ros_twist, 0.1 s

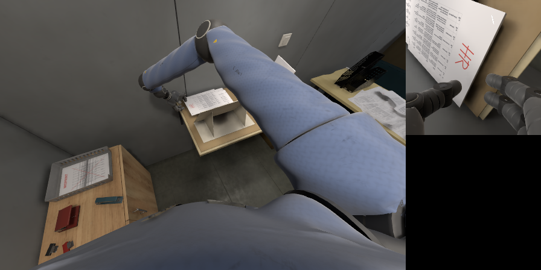R 916 79 996, 42 -43 -80, -54 59 -60, 35, tips 0 -30 177, 15 28 178, -15 28 178. Base. Head -5 56. Camera 129 -5 1728, 55 -5 -83, -9 -100 0

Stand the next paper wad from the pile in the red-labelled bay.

twist: {linear: {x: 0.003, y: 0.001, z: -0.076}, angular: {x: -0.10, y: -0.03, z: 0.06}}
gripper: {position: 0.035}
thumb: {thumb_x: 0.000, thumb_y: 0.000, thumb_z: 0.000}
index: {index_x: 0.000, index_y: 0.000, index_z: 0.000}
middle: {middle_x: 0.000, middle_y: 0.000, middle_z: 0.000}
cmd_vel: {linear: {x: 0.000, y: 0.000}, angular: {z: 0.00}}
head: {pan: 0.00, tilt: 0.00}
